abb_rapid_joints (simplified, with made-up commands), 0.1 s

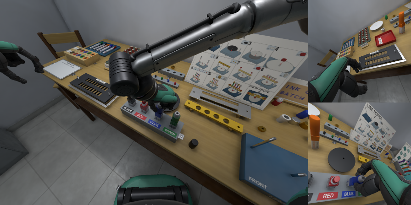R joints 129 13 -110 117 95 -100 155, 394 -31 116, -1 0 -100, 53 -85 -1, 19, tips 16 30 124, 24 63 125, 6 65 125, -10 43 56, -22 41 51. L joints 112 94 -84 109 92 -69 4, 485 425 205, 0 0 -100, -98 19 0, 47, tips 15 -16 124, 24 -77 125, 7 -78 126, -10 -40 66, -21 -39 60. Torso joints 189. Base. Camera 166 -2 428, 63 -2 -78, -3 -100 1
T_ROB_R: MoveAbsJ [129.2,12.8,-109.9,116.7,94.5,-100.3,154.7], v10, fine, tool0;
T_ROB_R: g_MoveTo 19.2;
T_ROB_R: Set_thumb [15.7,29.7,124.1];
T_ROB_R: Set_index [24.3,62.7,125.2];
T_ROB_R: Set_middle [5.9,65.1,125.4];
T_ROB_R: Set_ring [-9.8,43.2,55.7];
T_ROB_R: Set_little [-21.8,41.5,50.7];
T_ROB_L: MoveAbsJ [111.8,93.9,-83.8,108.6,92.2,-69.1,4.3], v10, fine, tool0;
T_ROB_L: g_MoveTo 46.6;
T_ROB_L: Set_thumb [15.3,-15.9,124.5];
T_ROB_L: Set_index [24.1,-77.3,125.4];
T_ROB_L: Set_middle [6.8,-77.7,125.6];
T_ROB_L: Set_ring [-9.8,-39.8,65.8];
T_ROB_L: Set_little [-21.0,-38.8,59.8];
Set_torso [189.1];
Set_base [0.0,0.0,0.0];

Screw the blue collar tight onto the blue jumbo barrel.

T_ROB_R: MoveAbsJ [131.6,6.7,-114.3,105.8,111.0,-101.5,170.8], v500, fine, tool0;
T_ROB_R: g_MoveTo 4.2;
T_ROB_R: Set_thumb [17.6,42.8,120.3];
T_ROB_R: Set_index [22.9,56.3,123.4];
T_ROB_R: Set_middle [6.4,59.1,123.1];
T_ROB_R: Set_ring [-9.9,43.5,55.6];
T_ROB_R: Set_little [-21.3,41.1,51.6];
T_ROB_L: MoveAbsJ [111.9,94.0,-83.7,108.6,92.3,-69.2,4.3], v10, fine, tool0;
T_ROB_L: g_MoveTo 46.7;
T_ROB_L: Set_thumb [15.5,-16.4,123.9];
T_ROB_L: Set_index [24.1,-77.5,125.5];
T_ROB_L: Set_middle [6.8,-77.9,125.6];
T_ROB_L: Set_ring [-9.9,-39.9,65.7];
T_ROB_L: Set_little [-20.8,-38.7,59.8];
Set_base [0.0,0.1,0.0];
